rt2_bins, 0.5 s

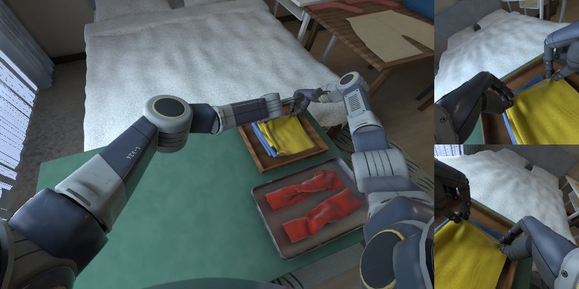R 654 -317 854, -12 23 -97, 92 40 -2, 0, tips 15 36 124, 24 49 125, 6 54 125, -11 43 56, -22 42 51. L 612 -192 859, 5 -25 -97, -97 -23 2, 0, tips 16 -37 125, 24 -52 126, 6 -52 126, -10 -43 56, -22 -42 51. Base. Head 0 57. Camera 104 -3 1463, 54 0 -84, 0 -100 0

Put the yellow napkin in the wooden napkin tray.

0 134 131 120 127 130 129 255 128 128 128 128 128 128 128 128 128 128 128 128 128 128 128 135 130 123 127 131 127 255 128 128 128 128 128 128 128 128 128 128 128 128 128 128 128 128 128 128 128 128
